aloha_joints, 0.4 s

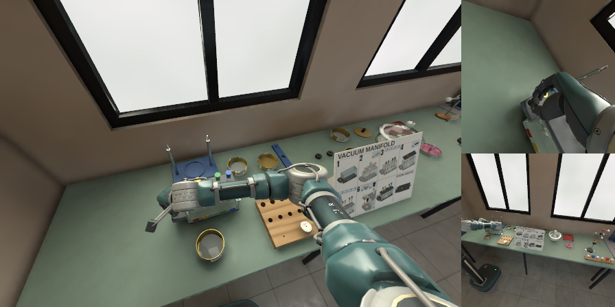R joints 60 21 -89 106 32 -63 53, 453 129 105, -1 2 -100, 77 64 0, 12, tips 16 33 124, 23 61 125, 7 60 124, -10 43 56, -22 42 51. Torso joints 781. Base. Head -12 46. Camera 130 -20 704, 68 -14 -72, -21 -98 0
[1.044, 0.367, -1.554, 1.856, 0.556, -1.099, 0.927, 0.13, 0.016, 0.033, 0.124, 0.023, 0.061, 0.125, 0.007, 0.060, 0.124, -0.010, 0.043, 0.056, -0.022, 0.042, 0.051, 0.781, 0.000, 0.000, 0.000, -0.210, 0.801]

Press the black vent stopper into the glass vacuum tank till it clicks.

[1.037, 0.366, -1.578, 1.838, 0.537, -1.082, 0.944, 0.00, 0.017, 0.054, 0.117, 0.022, 0.052, 0.122, 0.006, 0.051, 0.121, -0.010, 0.043, 0.056, -0.021, 0.041, 0.052, 0.780, 0.000, 0.000, 0.000, -0.210, 0.801]
